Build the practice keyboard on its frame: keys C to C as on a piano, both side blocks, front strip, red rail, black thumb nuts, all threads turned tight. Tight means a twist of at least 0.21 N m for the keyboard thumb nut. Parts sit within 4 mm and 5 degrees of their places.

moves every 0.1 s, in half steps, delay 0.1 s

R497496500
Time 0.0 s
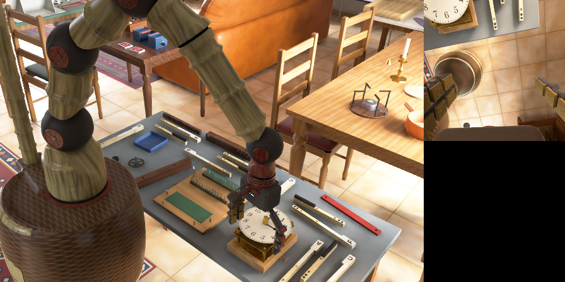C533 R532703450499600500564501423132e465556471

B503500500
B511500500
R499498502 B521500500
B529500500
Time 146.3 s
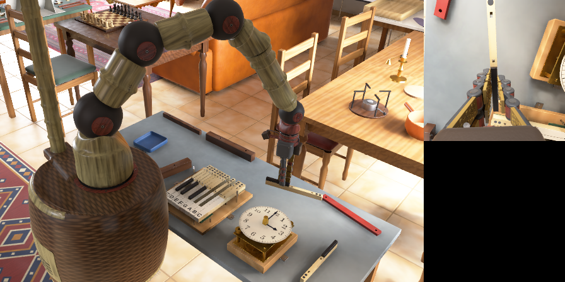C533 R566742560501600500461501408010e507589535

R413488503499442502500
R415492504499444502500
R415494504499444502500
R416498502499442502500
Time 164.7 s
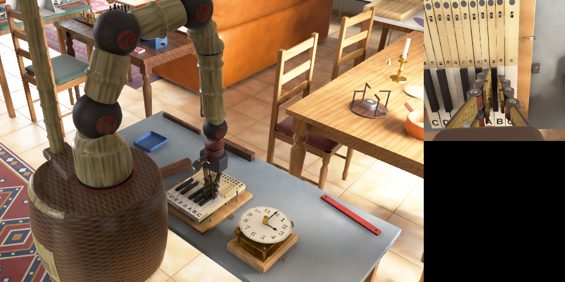C533 R505758558498600501574502433010e489586545

R500498497
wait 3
R500498497500500500510
R500498497500500500507
hold
hold
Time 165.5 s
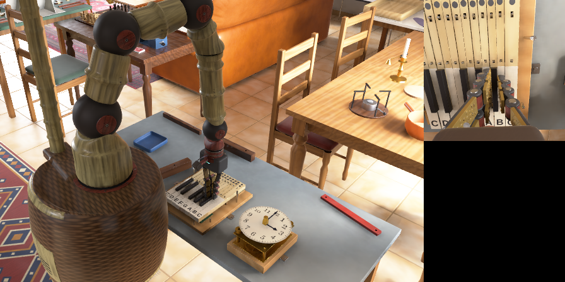C533 R505758558498600501574502433011e489587545

hold
hold
hold
hold
R497474500
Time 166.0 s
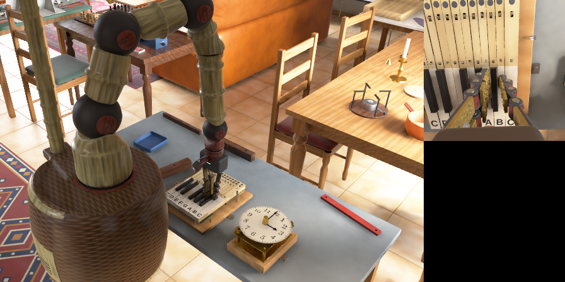C533 R505759558498600500574502433017e489587545

R491450508
R471440539
R447450565500504500528
R433460587500508500500
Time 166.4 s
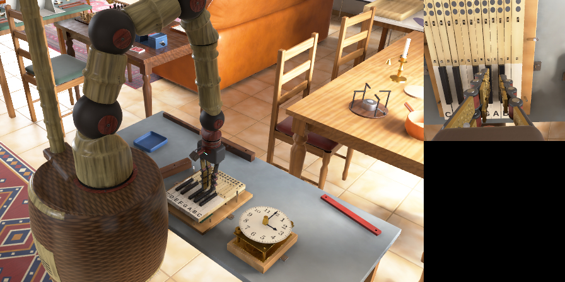C533 R502750563499600501574501433017e484580545

R426468597500510500500
R424478603500514500500
R422486602500516500500
R422494599500514503500
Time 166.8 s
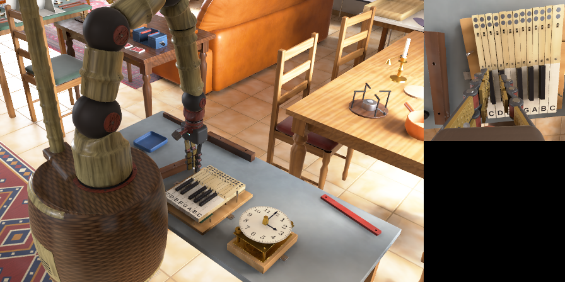C533 R487744584500600500568499426021e469575556

R425500598502514501500
R429508592502510501500
R435516581502508501500
R453524557
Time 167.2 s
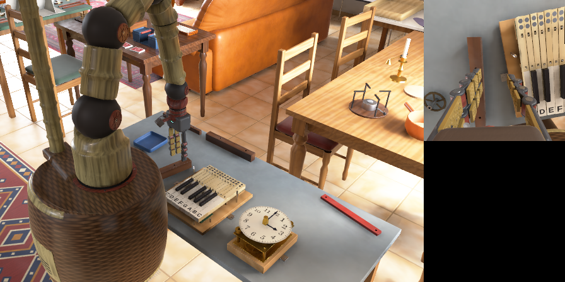C533 R471745604501600499561498421045e457577568

R473528533
R490518510
R497504500
hold
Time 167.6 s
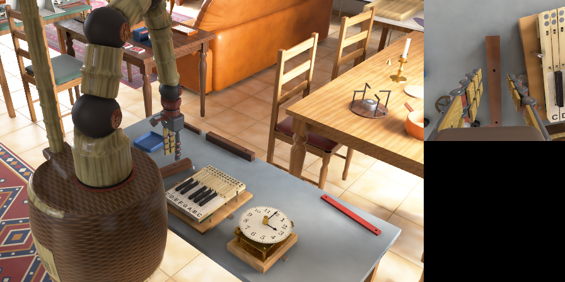C533 R466750610501600499560499420045e453583575

hold
R498514499
R500532500
R501546498
